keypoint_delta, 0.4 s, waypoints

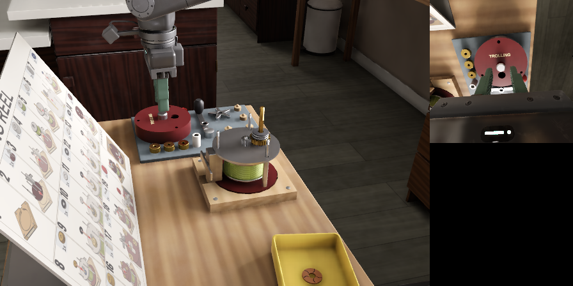R -104 439 863, 0 100 0, -24 0 97, 32. Camera 515, 0 53 85, 100 -1 0

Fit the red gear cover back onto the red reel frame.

R501526499498500500499500500
